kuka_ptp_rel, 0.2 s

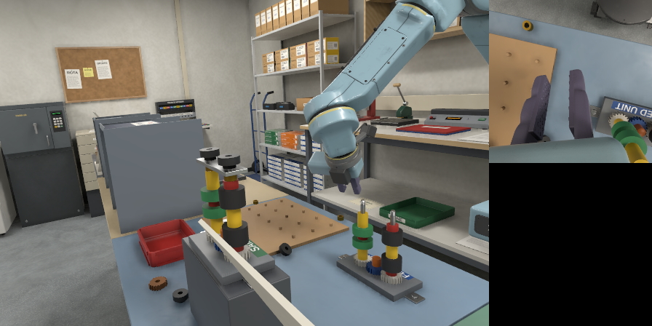R joints 6 40 -13 97 -37 83 -57, 485 -177 123, -50 -21 -84, -40 92 0, 22. Torso joints 534. Camera 981 324 344, -42 -88 -22, -89 45 -8

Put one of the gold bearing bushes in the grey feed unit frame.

PTP_REL {A1 4.54, A2 1.63, A3 -0.47, A4 2.86, A5 2.31, A6 -8.42, A7 1.14}
